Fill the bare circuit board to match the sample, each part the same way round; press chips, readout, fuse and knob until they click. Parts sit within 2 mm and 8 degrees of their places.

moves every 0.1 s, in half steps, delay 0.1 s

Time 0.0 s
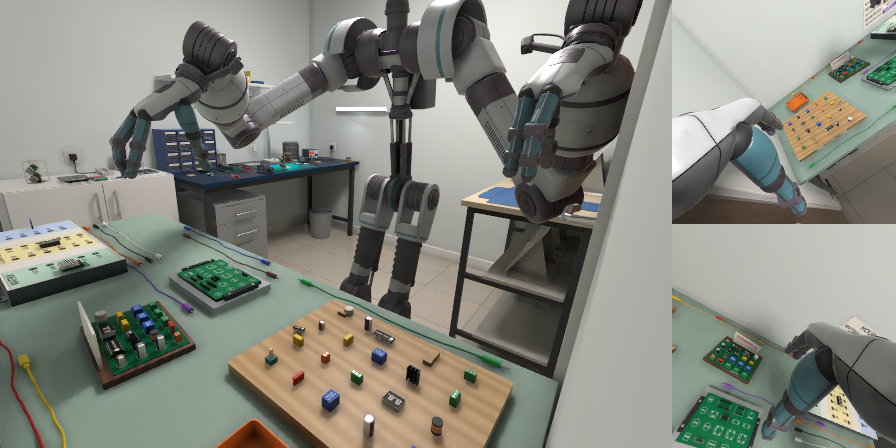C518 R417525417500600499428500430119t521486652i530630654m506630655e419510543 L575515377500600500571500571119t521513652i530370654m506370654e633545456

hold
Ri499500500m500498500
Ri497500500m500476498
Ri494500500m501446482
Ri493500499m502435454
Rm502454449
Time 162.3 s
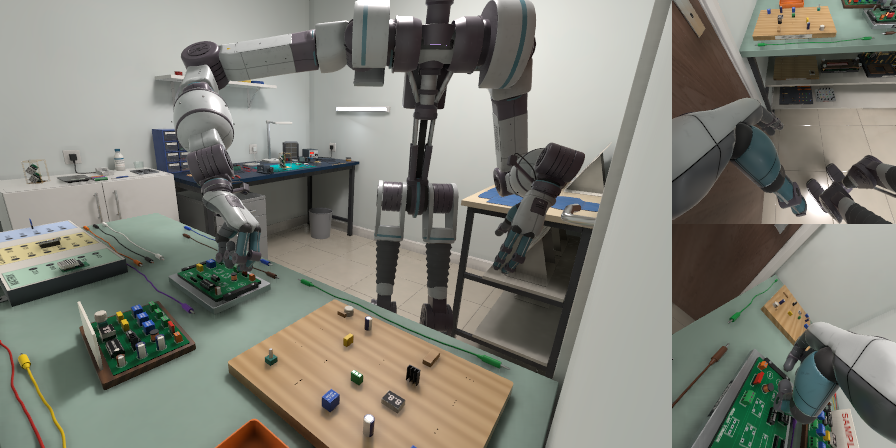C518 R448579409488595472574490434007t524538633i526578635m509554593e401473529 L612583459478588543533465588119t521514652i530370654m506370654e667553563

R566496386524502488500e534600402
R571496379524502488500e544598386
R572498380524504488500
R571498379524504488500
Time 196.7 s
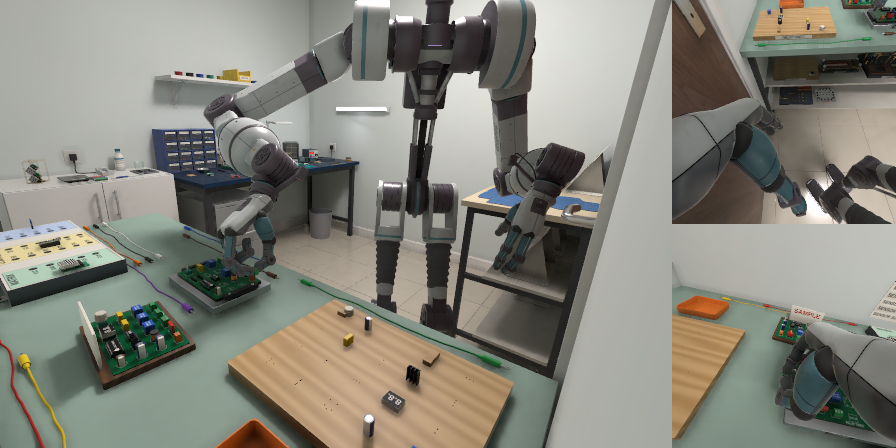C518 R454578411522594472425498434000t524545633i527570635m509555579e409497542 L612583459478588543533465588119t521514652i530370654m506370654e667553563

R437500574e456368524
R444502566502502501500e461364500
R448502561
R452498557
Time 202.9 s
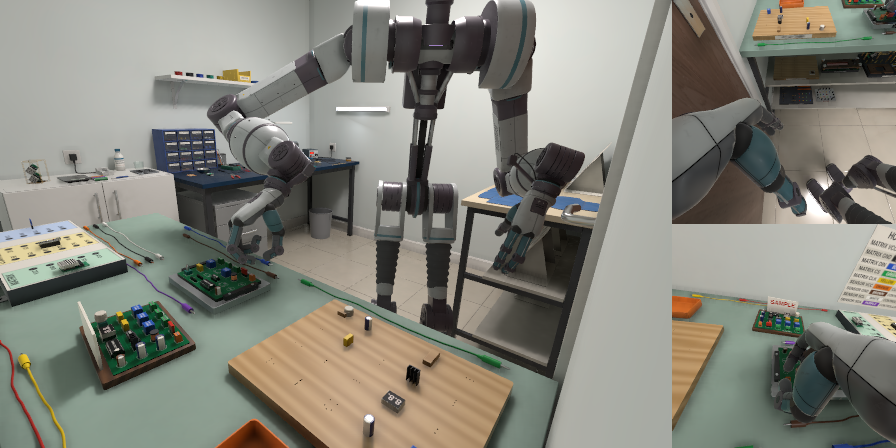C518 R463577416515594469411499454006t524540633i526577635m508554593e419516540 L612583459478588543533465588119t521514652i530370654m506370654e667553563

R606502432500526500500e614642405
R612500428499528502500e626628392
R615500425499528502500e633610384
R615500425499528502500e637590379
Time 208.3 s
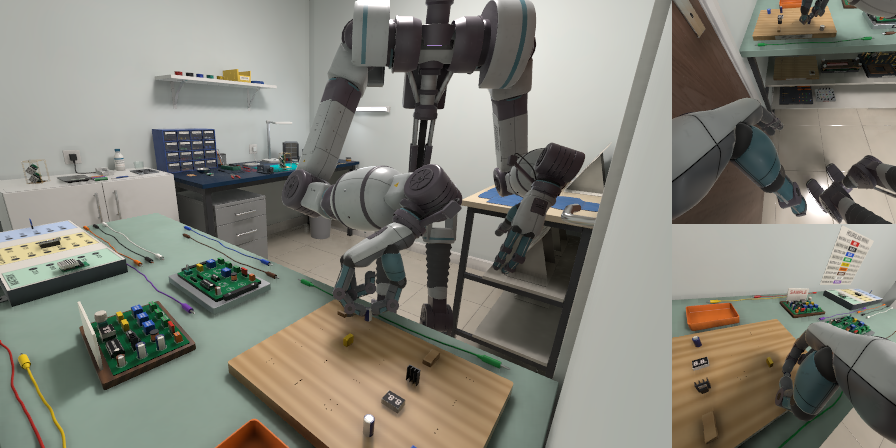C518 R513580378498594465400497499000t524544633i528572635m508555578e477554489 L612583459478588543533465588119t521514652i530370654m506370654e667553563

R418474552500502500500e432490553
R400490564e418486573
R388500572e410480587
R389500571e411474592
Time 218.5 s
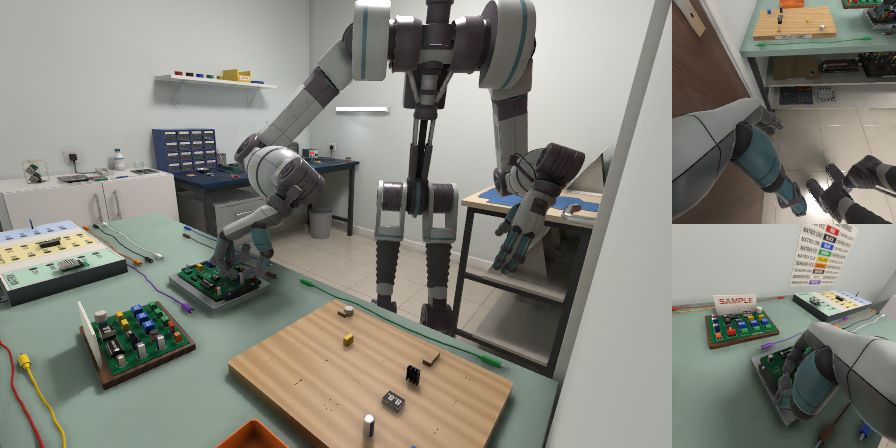C518 R449584413497594465400497502000t525544633i527572635m508555578e434534537 L613583459478588543533465588119t521514652i530370654m506370654e667553563

R499506502
R499504504
R497504501
hold
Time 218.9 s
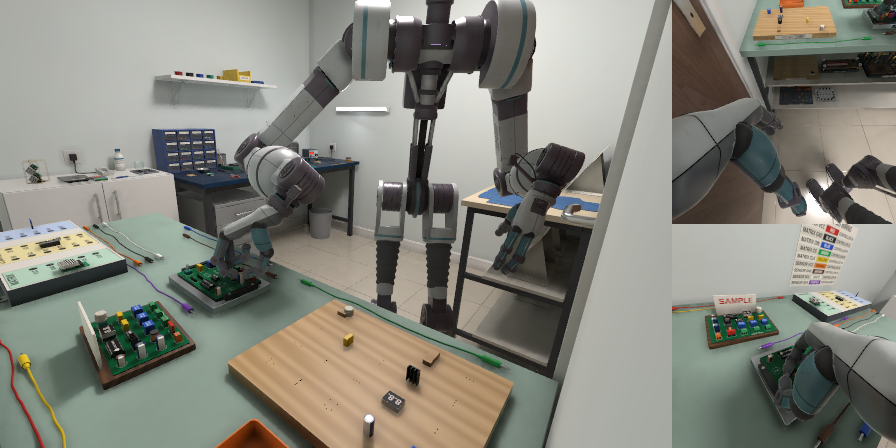C518 R449584413497594465400497502000t525544633i527572635m508555578e434534538 L612583459478588543533465588119t521514652i530370654m506370654e667553563

R499504497
R500504496
R501504496
R503506499
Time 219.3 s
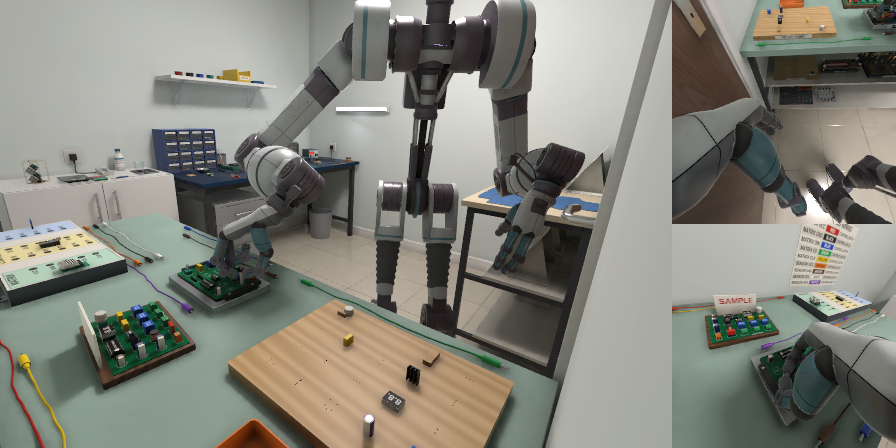C518 R449584413497594466400497502000t525544633i527572635m508555578e434534537 L612583459478588543533465588119t521514652i530370654m506370654e667553563

R504506501
R503506503
hold
R499506504
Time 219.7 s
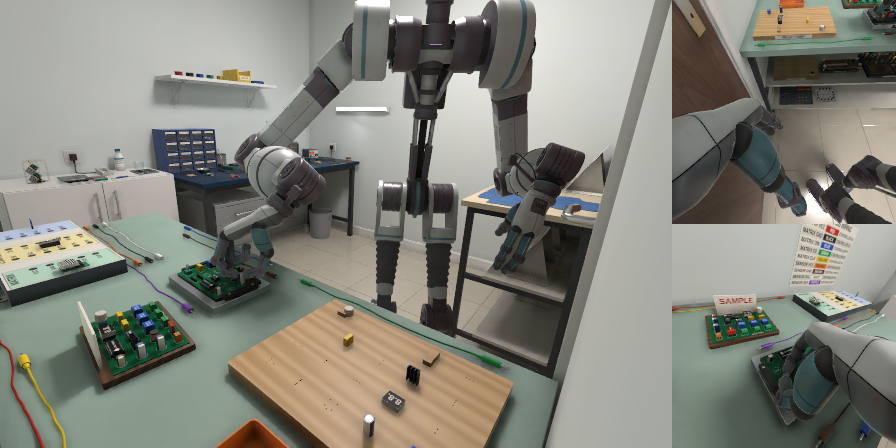C518 R449584413497594465400497502000t525544633i527572635m508555578e434534537 L612583459478588543533465588119t521514652i530370654m506370654e667553563

hold
R497506501
hold
R499508497
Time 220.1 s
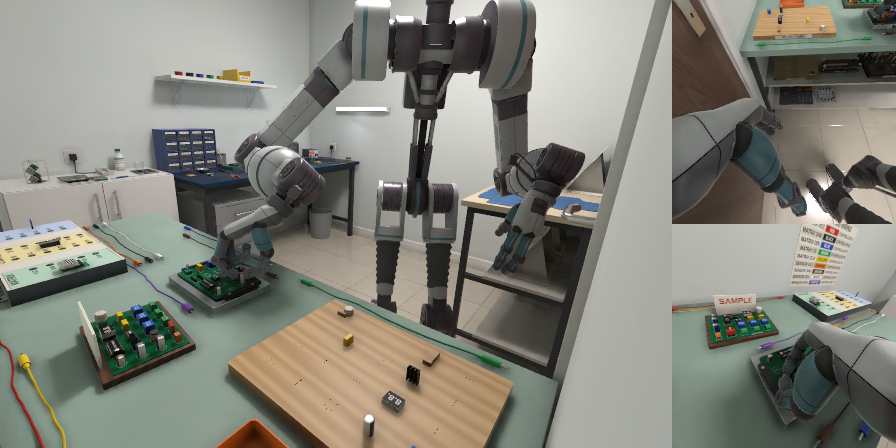C518 R449584413497594465400497502000t525544633i527572635m508555578e434534538 L612583459478588543533465588119t521514652i530370654m506370654e667553563

R501508498500500500500
hold
hold
R497506497
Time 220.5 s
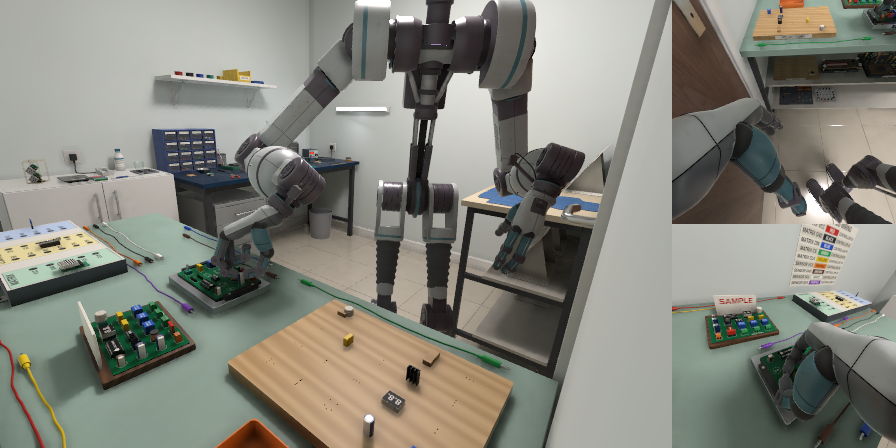C518 R449584413497594465400497502000t525544633i527572635m508555578e434534538 L612583459478588543533465588119t521514652i530370654m506370654e667553563

R496504494
R498504495
R503504497
R506504500
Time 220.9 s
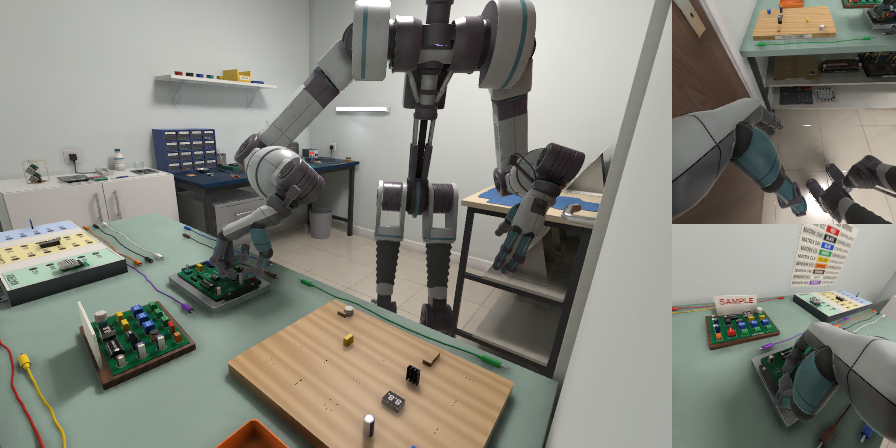C518 R449584412497594465400497502000t525544633i527572635m508555578e434534537 L612583459478588543533465588119t521514652i530370654m506370654e667553563

R506504500
R505506504
R502504505
R502504507
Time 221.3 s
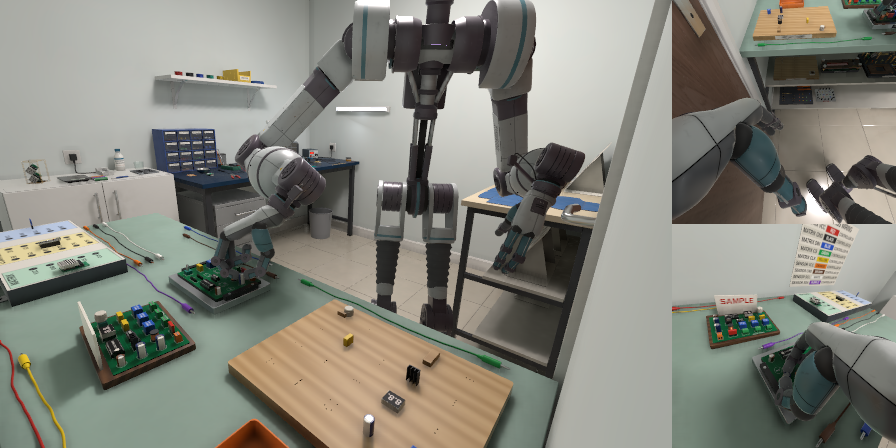C518 R450584413497594465400497502000t525544633i527572635m508555578e434535537 L612583459478588543533466588119t521514652i530370654m506370654e667553563

R500506506
R496506505
R494506504
R493504502
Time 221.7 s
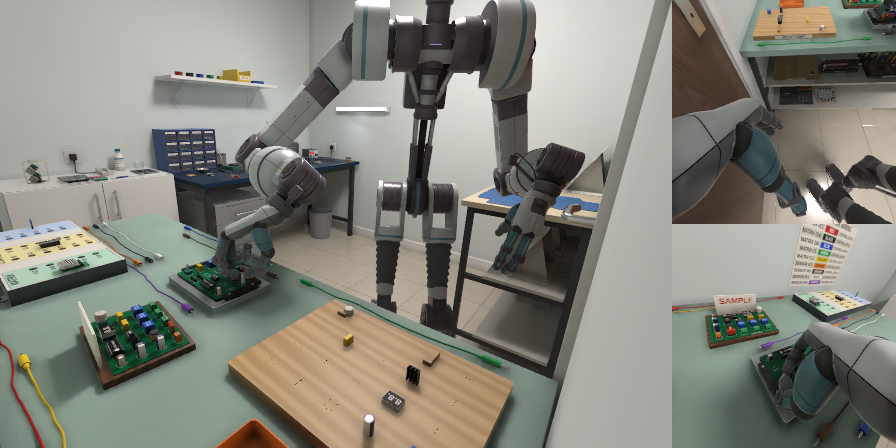C518 R449584414497594465400497502000t525544633i527572635m508555578e434534538 L612583459478588543533465588119t521514652i530370654m506370654e667553563

R492504499
R493504495
R498504495
R500506494500500500500
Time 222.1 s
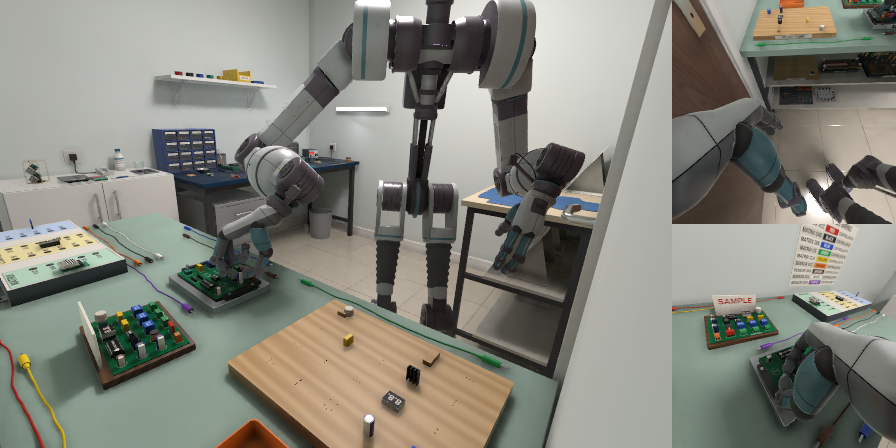C518 R448584413497594465400498502000t524544633i527572635m508555578e434534538 L612583459478588543533465588119t521514652i530370654m506370654e667553563

R500506494
R503506499
R503508503
Re496496500
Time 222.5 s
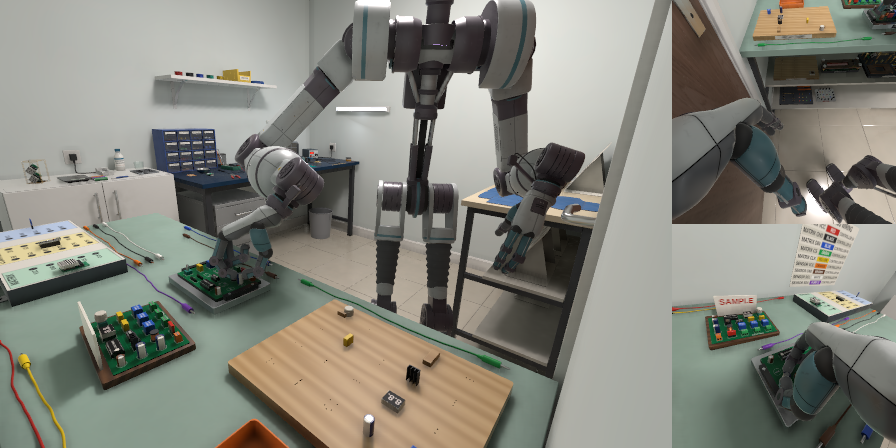C518 R449584413497594465400497502000t524544633i527572635m508555578e434534538 L612583459478588543533466588119t521514652i530370654m506370654e667553563

hold
hold
hold
R504506500
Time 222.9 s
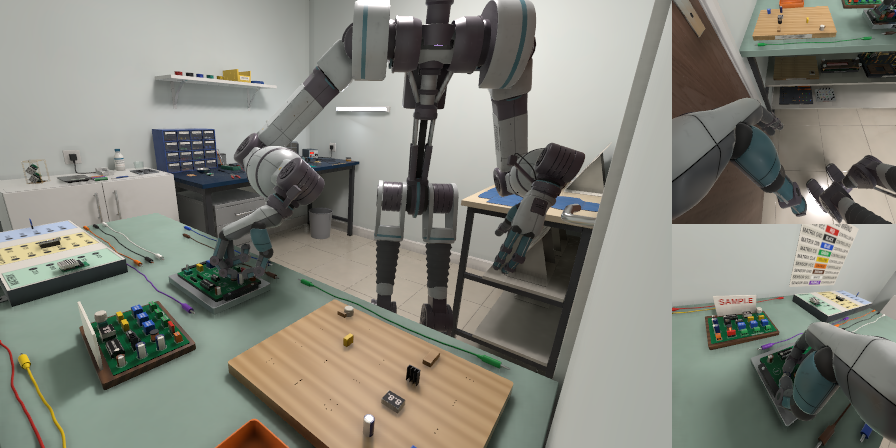C518 R449585413497594465400497502000t524544632i527572635m508555578e433534538 L612583459478588543533465588119t521514652i530370654m506370654e667553563

R506504500
R506504502
R503504503
R499504504
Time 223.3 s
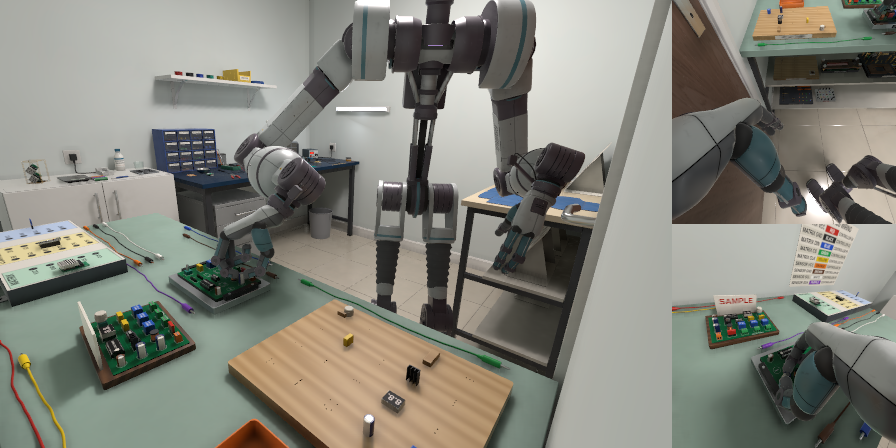C518 R449584413497594465400497502000t524544633i527572635m508555578e434534538 L612583459478588543533465588119t521514652i530370654m506370654e667553563

R497504503
R496504500
R496504499
R497504497
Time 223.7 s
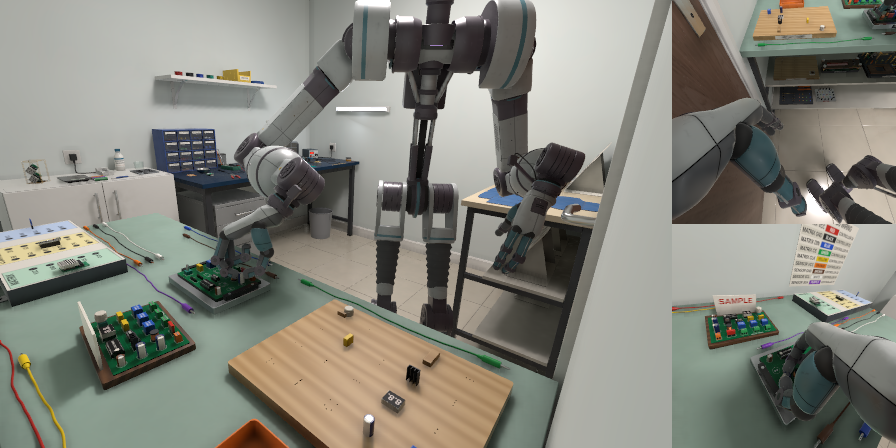C518 R449584413497594465400497502000t524544633i527572635m508555578e433534538 L612583459478588543533466588119t521514652i530370654m506370654e667553563

R500504496
R502504494
R503504497
R504506500
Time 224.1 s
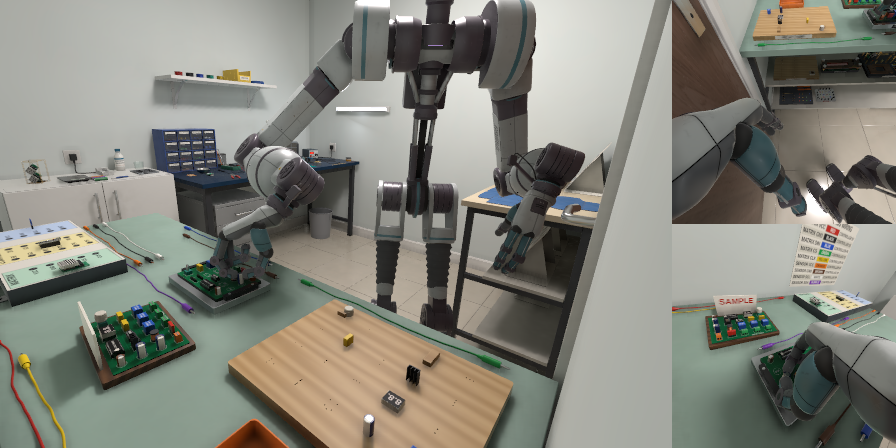C518 R449584413497594465400497502000t524544633i527572635m508555578e434534537 L612583459478588543533466588119t521514652i530370654m506370654e667553563

R506506502
R503506503
R499508502
hold
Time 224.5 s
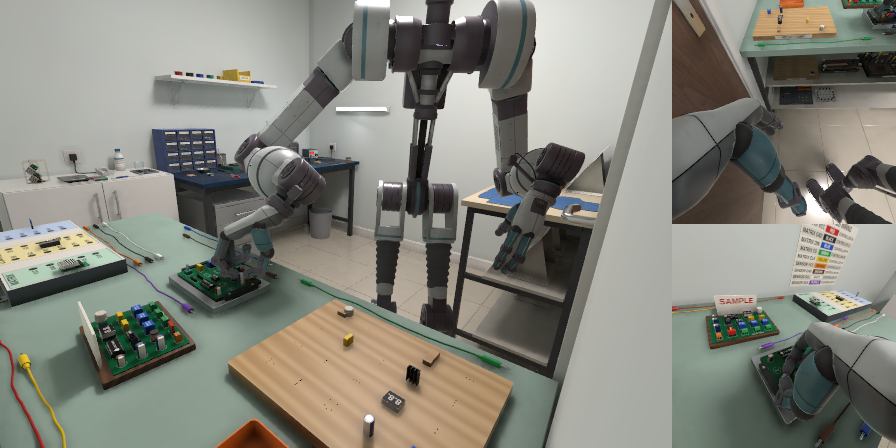C518 R449584413497594465400497502000t524544633i527572635m508555578e434534538 L612583459478588543533465588119t521514652i530370654m506370654e667553563

hold
hold
R498506506
R497504507
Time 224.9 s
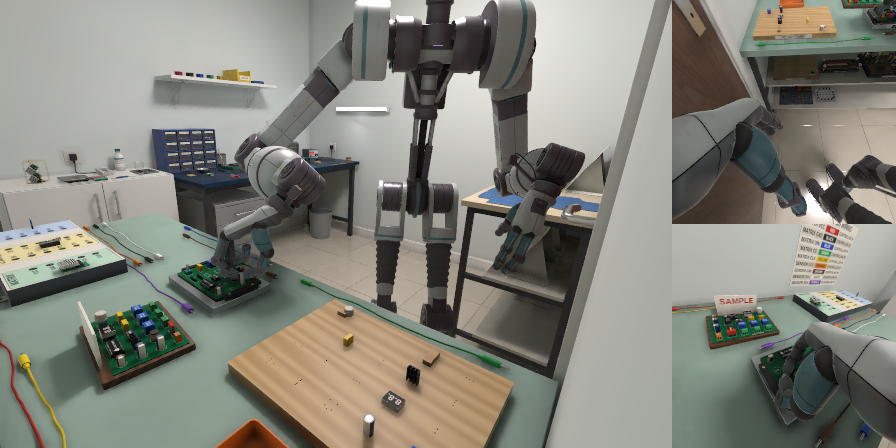C518 R449585413497594465400497502000t524544633i527572635m508555578e434534538 L612583459478588543533465588119t521514652i530370654m506370654e667553563

R494504504
R494504500
R495504496
R496504494
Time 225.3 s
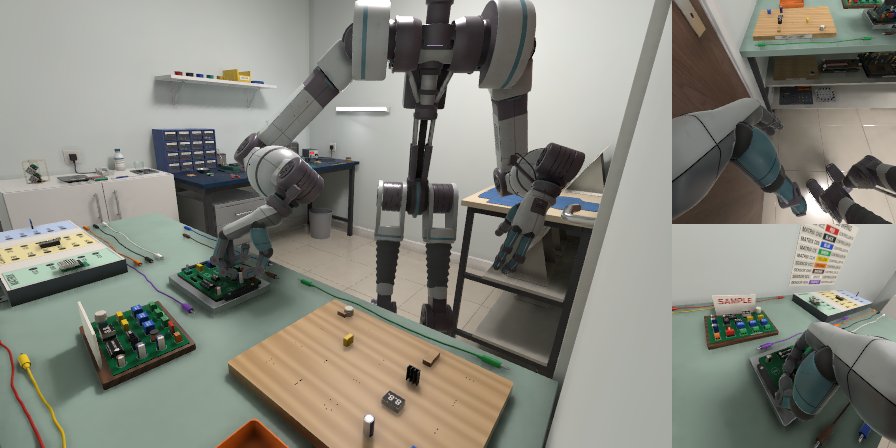C518 R449584414497594465400498502000t524544633i527572635m508555578e433534538 L612583459478588543533466588119t521514652i530370654m506370654e667553563

R498504493
R501504492
R505504493
R508504497
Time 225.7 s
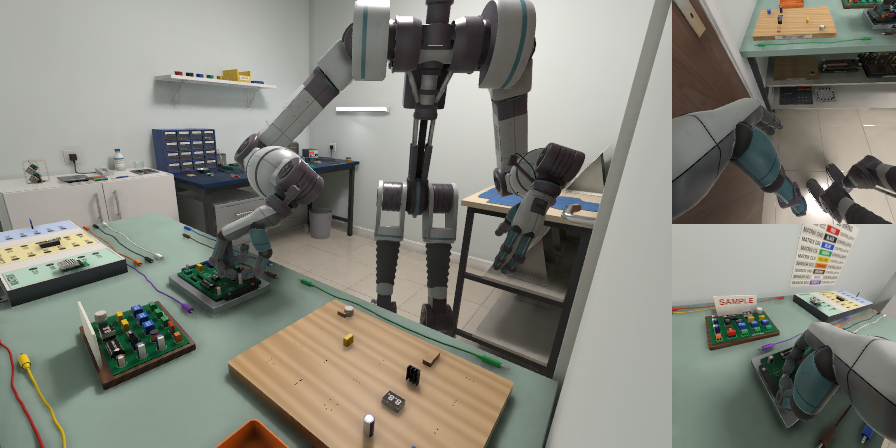C518 R449584412497594465400497502000t524544633i527572635m508555578e434534537 L612583459478588543533466588119t521514652i530370654m506370654e667553563

R508504501
R507504503
R506504507
R503506508
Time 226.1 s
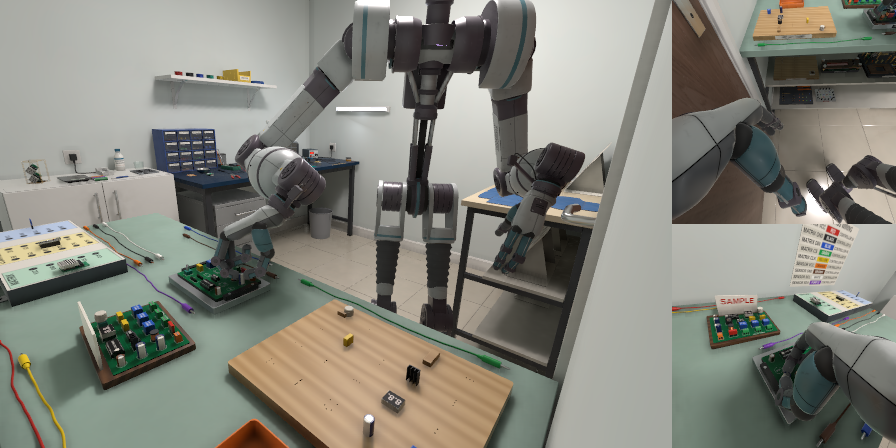C518 R450584413497594465400497502000t524544633i527572635m508555578e435535537 L612583459478588543533465588119t521514652i530370654m506370654e667553563

R499506508
R497504507
R493504506
R493504502
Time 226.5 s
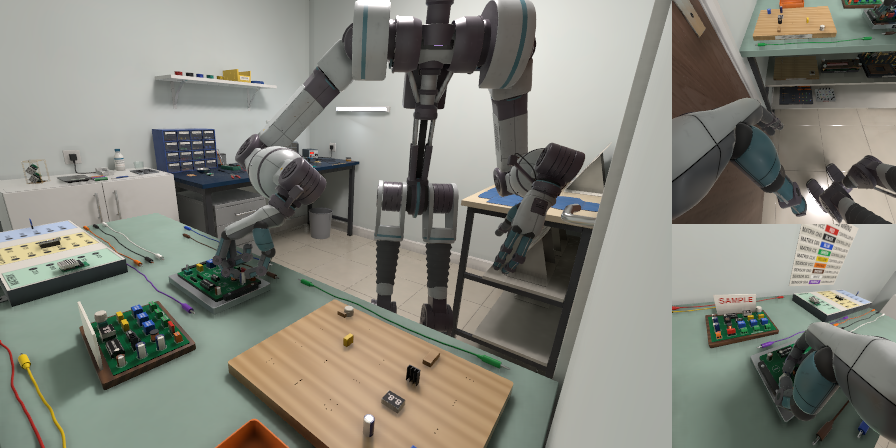C518 R450585414497594465400498502000t524544633i527572635m508555578e434534539 L612583459478588543533465588119t521514652i530370654m506370654e667553563

R494506498
R498506493
hold
hold
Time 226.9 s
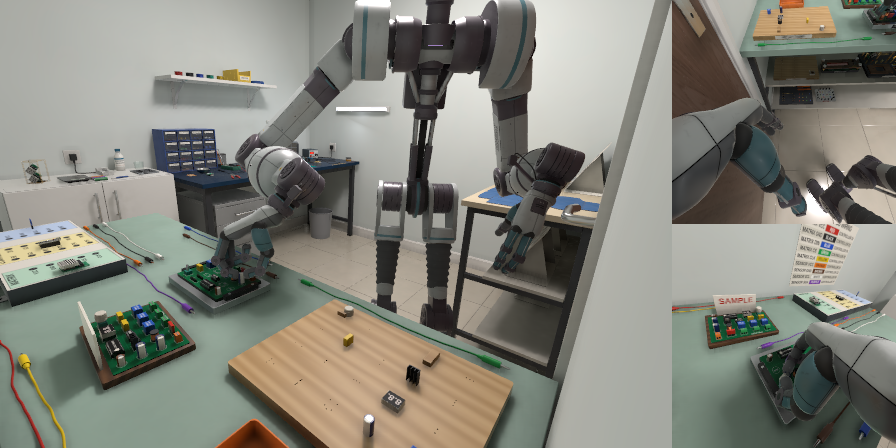C518 R449585413497594465400497502000t524544633i527572635m508555578e434534538 L612583459478588543533466588119t521514652i530370654m506370654e667553563

hold
R498498499e493494497
R498492499
R499488497
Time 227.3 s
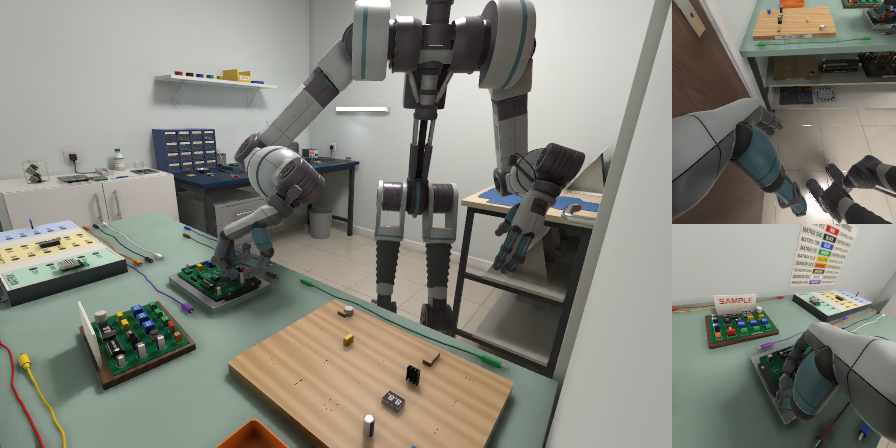C518 R449584413497594465400497502000t524544633i527572635m508555578e433534538 L612583459478588543533465588119t521514652i530370654m506370654e667553563

R501488498t500506498i501494497
R500492500
hold
Rt501506497
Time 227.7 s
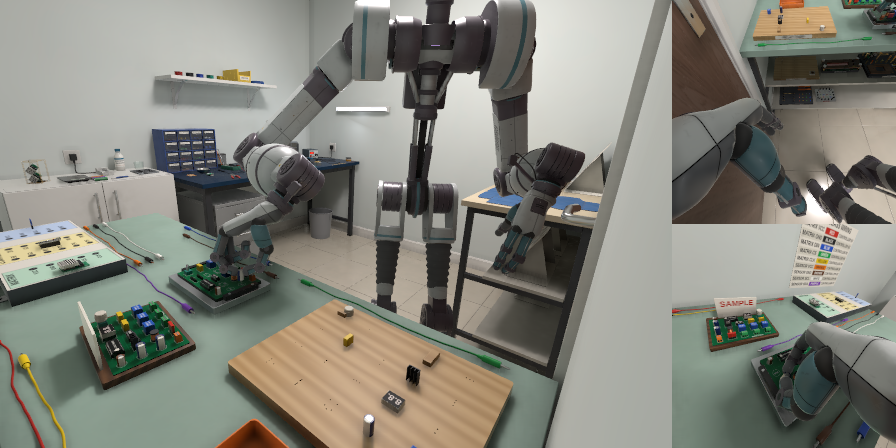C518 R449582413497594465400497502000t524544633i527572635m508555578e433533537 L612583459478588543533466588119t521514652i530370654m506370654e667553563

hold
hold
R500502500508498501500
R500502500515494499500
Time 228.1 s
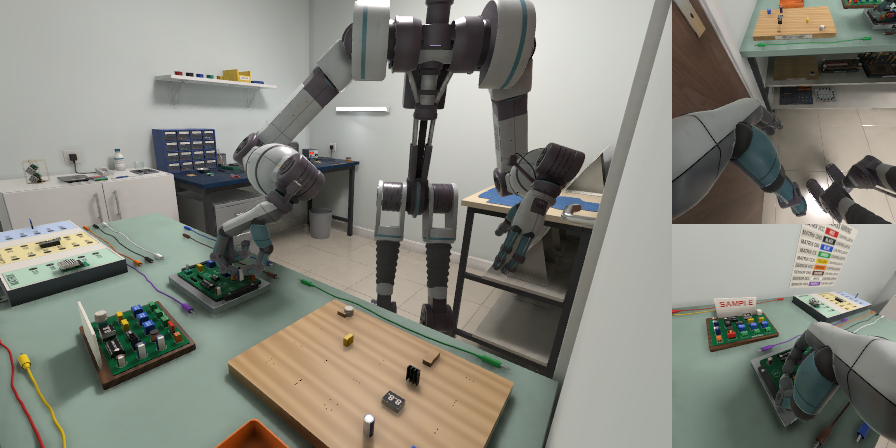C518 R449583413497594467400497501000t524544633i527572635m508555578e433533537 L612583459478588543533465588119t521514652i530370654m506370654e667553563

R501502498520494499500
R500504500522494500500
R500504500519494501500
R500502500515494499500
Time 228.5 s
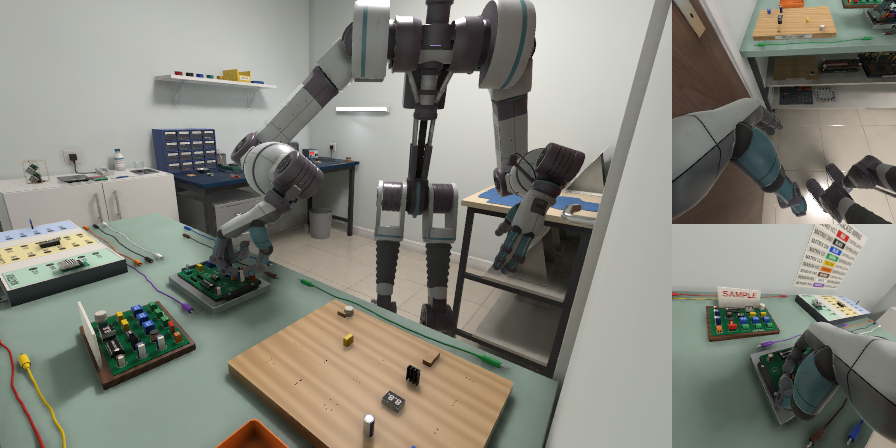C518 R449583414498598480400497496000t524544633i527572635m508555578e432533532 L612583459478588543533465588119t521514652i530370654m506370654e667553563

R502504501509498499500
R500506500
hold
hold
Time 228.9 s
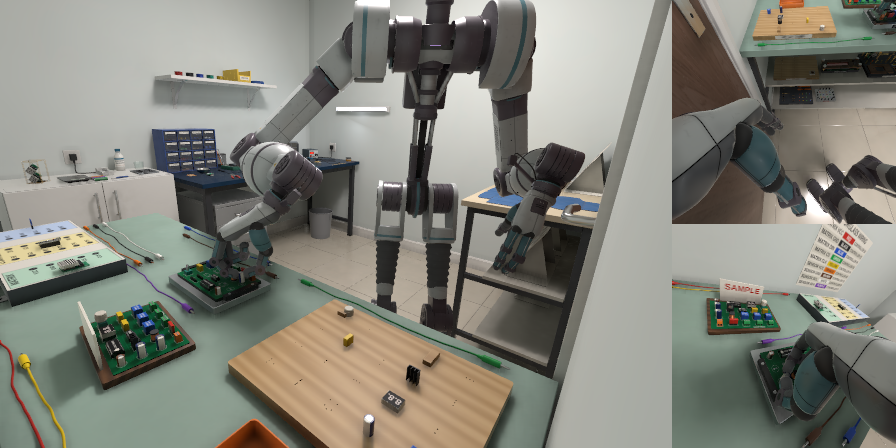C518 R449584414499599484400498495000t524544633i527572635m508555578e433533530 L612583459478588543533465588119t521514652i530370654m506370654e667553563

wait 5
R502502501
hold
hold
R500502500
R500504500
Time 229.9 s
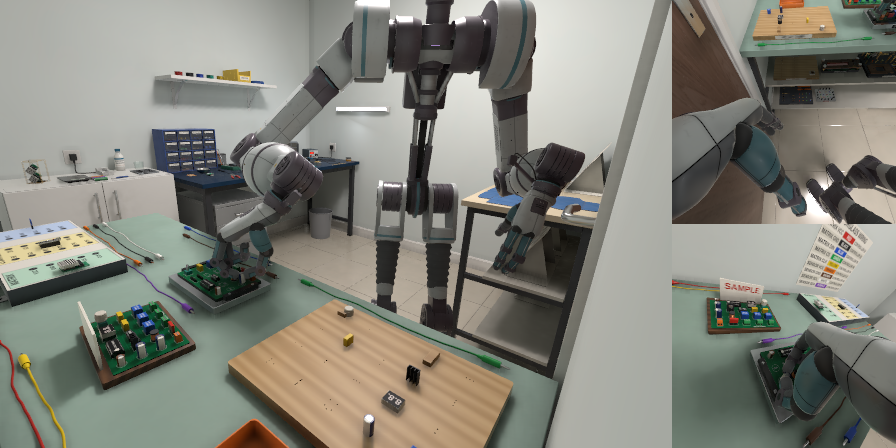C518 R449584414499599484400498495000t524544633i527572635m508555578e433533530 L612583459478588543533465588119t521514652i530370654m506370654e667553563

hold
Rt501507497i501493497
Rt502508497i502492496
Rt502509496i502491496
Rt502510496
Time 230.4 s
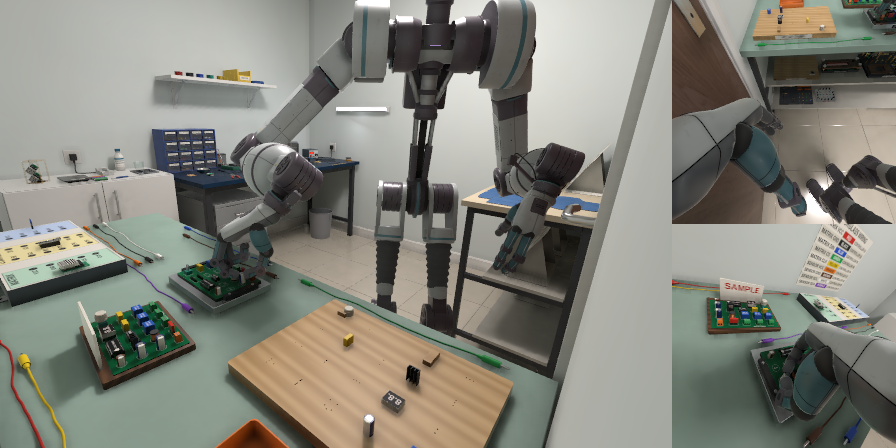C518 R449584414498599484400498495000t524544633i527572635m508555578e433533530 L612583459478588543533465588119t521514652i530370654m506370654e667553563

Ri501491495
R497502501
hold
R496502500
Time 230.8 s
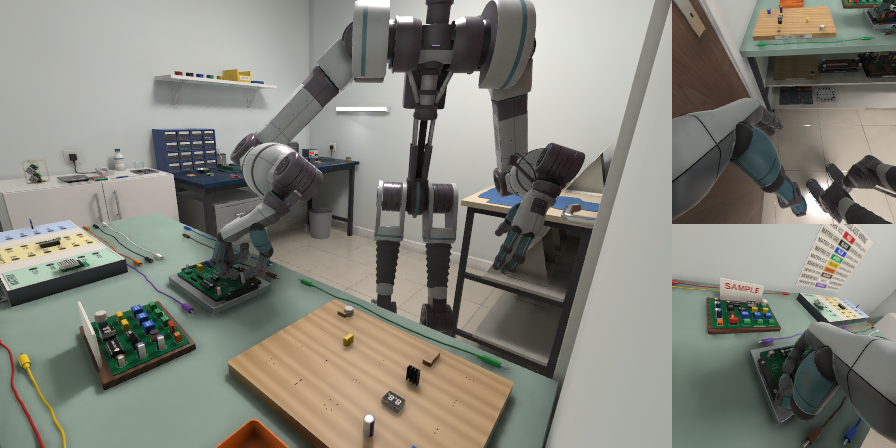C518 R449584414499599484400498495000t524544633i527572635m508555578e433533530 L612583459478588543533465588119t521514652i530370654m506370654e667553563

R498502499
R500502500
R504500500t501507497i501494497e495496496
R504500500t501504499i501497499e496496494
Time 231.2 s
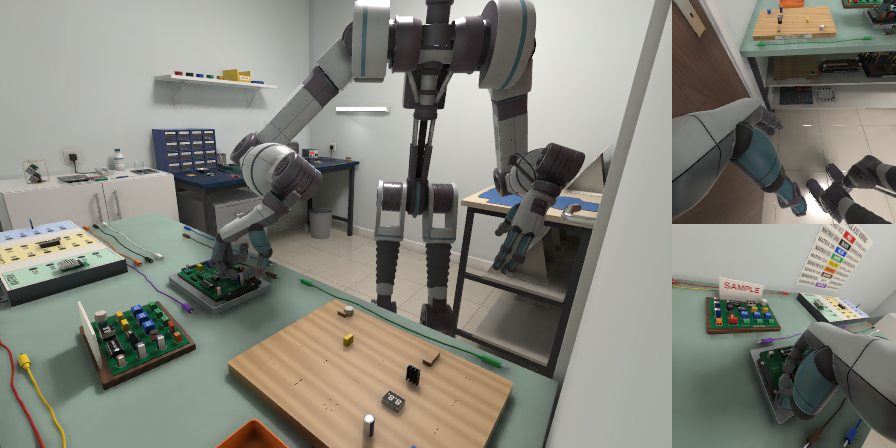C518 R449585414499599484400498495000t524544633i527572635m508555578e432533530 L612583459478588543533465588119t521514652i530370654m506370654e667553563

R504500500e500498496
Re503502499
R500500500i500496498
R497504501
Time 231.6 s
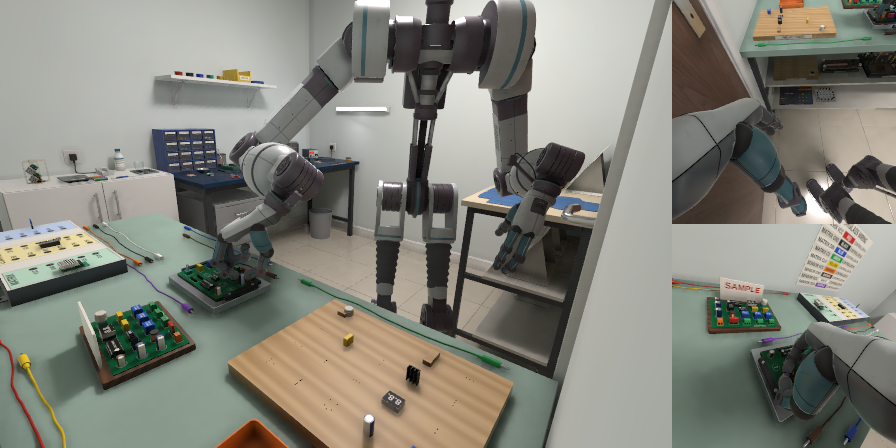C518 R450585414498599484400498495000t524544633i527573635m508555578e432533530 L612583459478588543533465588119t521514652i530370654m506370654e667553563

hold
hold
hold
R500502500t500502499i500498499
R500504500t499500500i500499500
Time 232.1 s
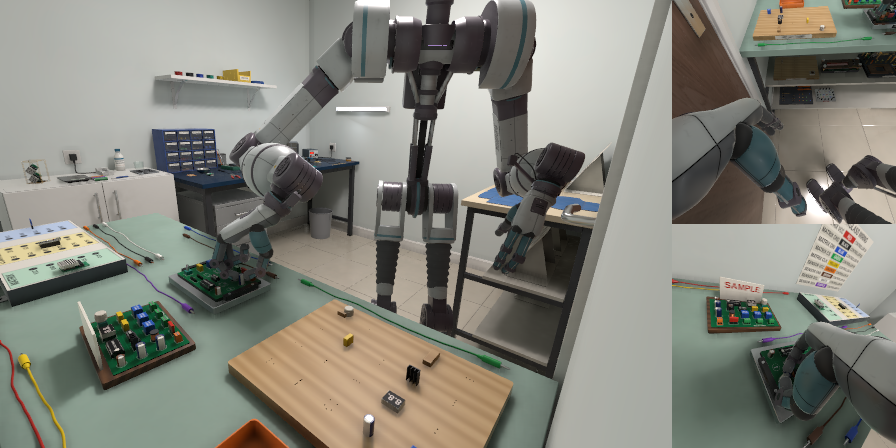C518 R449585414499599484400498495000t524544633i527573635m508555578e432533530 L612583459478588543533465588119t521514652i530370654m506370654e667553563

Rt500499500i500501500
hold
Rt501499500i500501500
Rt501498500i500501500
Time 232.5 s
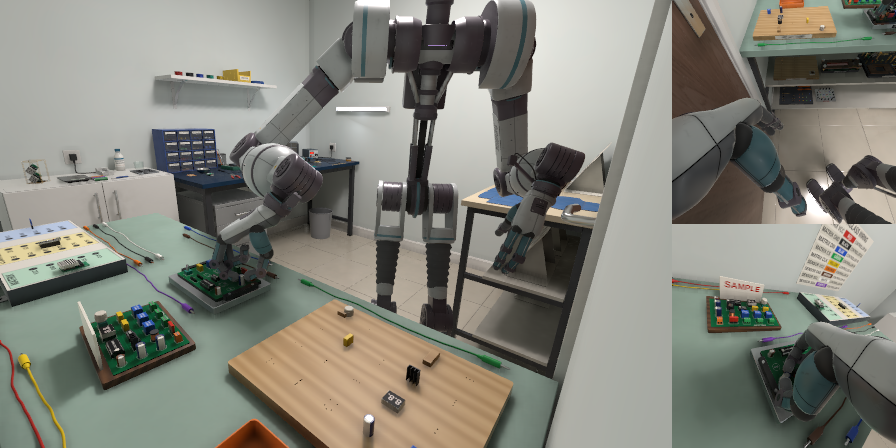C518 R449585414499599484400498495002t524542634i527574635m508555578e432533530 L612583459478588543533465588119t521514652i530370654m506370654e667553563

Rt500498500i499502500
Ri500502500
R500498500i500501500m500499504
R500494500m500500507
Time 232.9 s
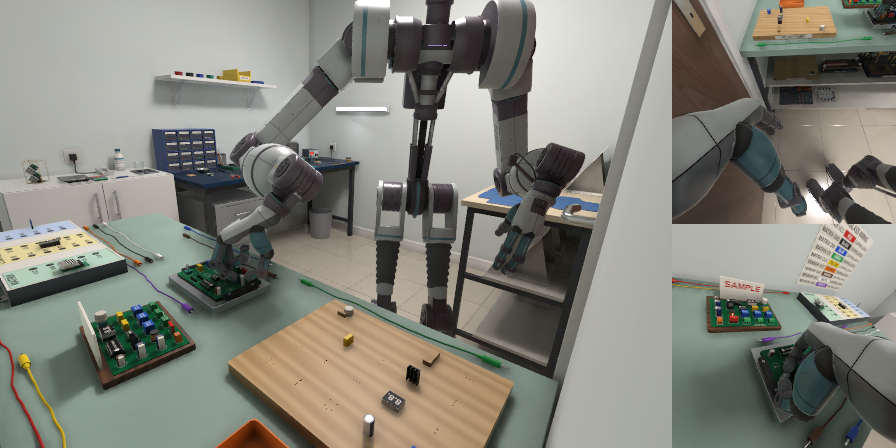C518 R449586414499599484400498495005t525541634i527576635m508555579e432533530 L612583459478588543533465588119t521514652i530370654m506370654e667553563

R500482500m500500507
R501472498500498500500t500499500i500501500m500500508
R505468491500496500500m500500507
R514470480500494500500m500500505
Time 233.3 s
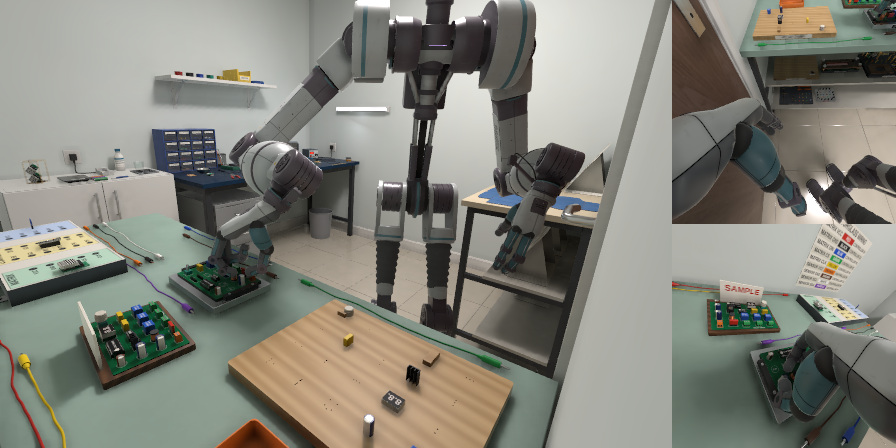C518 R449581414499599483400498495005t524540634i527576635m508555589e431532529 L612583459478588543533465588119t521514652i530370654m506370654e667553563

R529478458498488499500
R544488436496484500500m500500502e515512450
R559496415494478500500e525516435
R566500401494476500500e533520427
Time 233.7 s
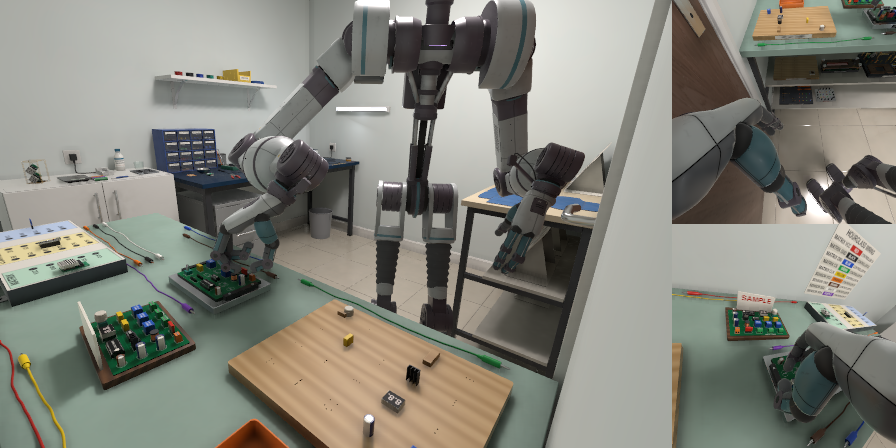C518 R456578404500598482401497486006t524540633i527577635m508555593e435534519 L612583459478588543533465588119t521514652i530370654m506370654e667553563

R570500396494474498500e538520425
R570502396493474497500e539518427
R570498396491472496500e538514429
R570500396493472497500e540512430
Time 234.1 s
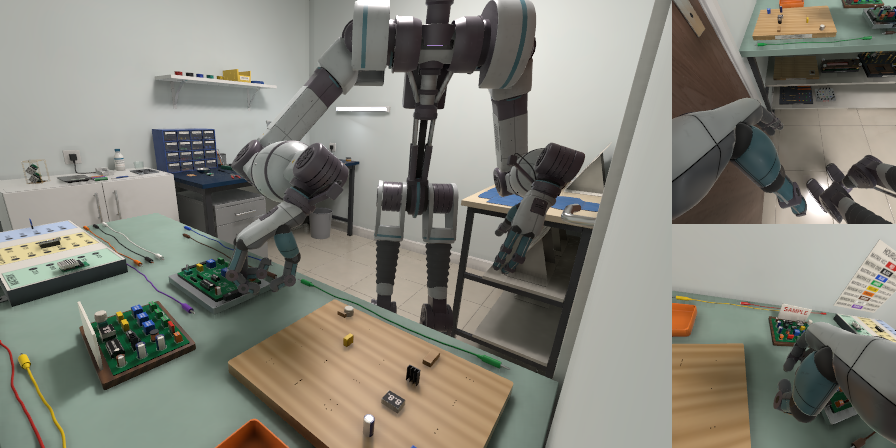C518 R471578382505598478405497468006t524540634i527577635m508555593e443538504 L612583459478588543533465588119t521514652i530370654m506370654e667553563

R570500396493474497500e540508430
R570500396491474496500e542504431
R570500396491474496500e541502432
R570500396491474496500e544498431
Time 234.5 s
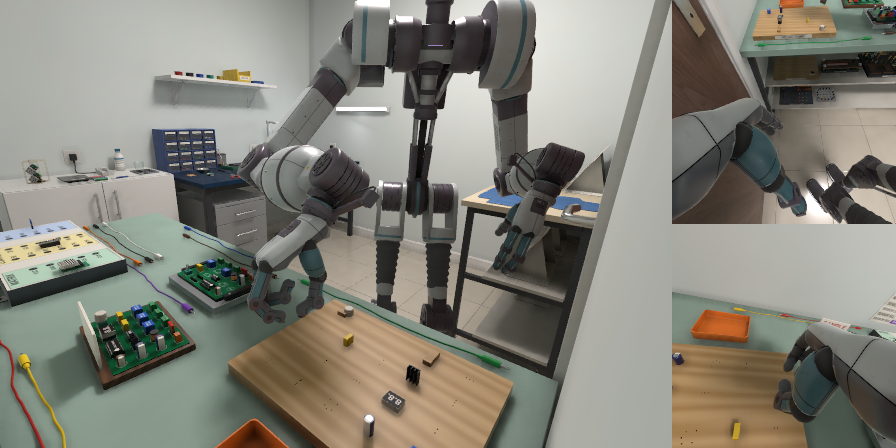C518 R485578361511596476413497451006t524540634i527577635m508555593e452539488 L612583459478588543533465588119t521514652i530370654m506370654e667553563

R570500396493474495500e545494429
R568500398493474495500e546492432
R559502409493476495500e542492441
R550506427493480495500e535492454
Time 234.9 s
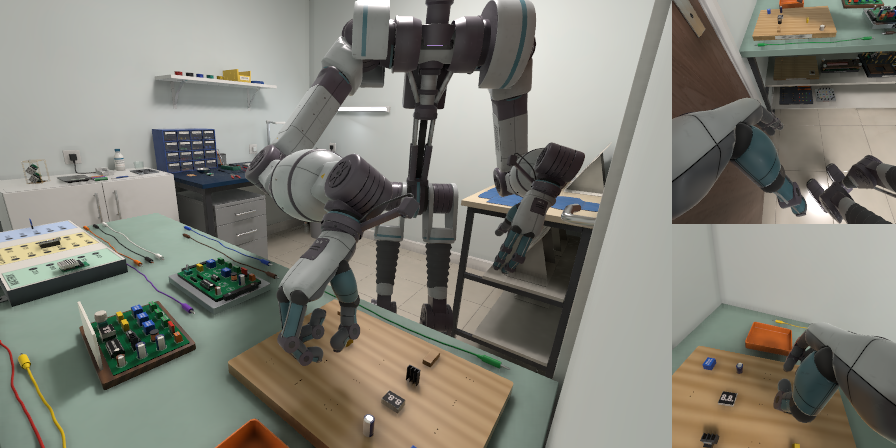C518 R500578340517595475423497436006t524540634i527577635m508555593e461537473 L612583459478588543533465588119t521514652i530370654m506370654e667553563

R535512449495486496500e525496469
R522518466494490498500e518500481
R512522481496494499500
R505516491496496499500
